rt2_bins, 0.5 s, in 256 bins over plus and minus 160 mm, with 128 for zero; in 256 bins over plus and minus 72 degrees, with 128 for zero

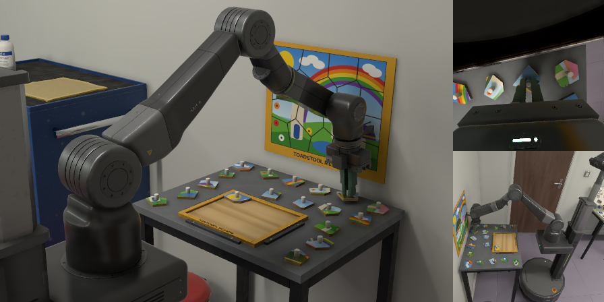R 751 -130 832, 13 -2 -99, -13 -99 0, 10. Base. Camera -597 -908 1454, 70 63 -32, 67 -74 1

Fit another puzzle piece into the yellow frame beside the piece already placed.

0 80 171 153 128 127 150 255 128 128 128
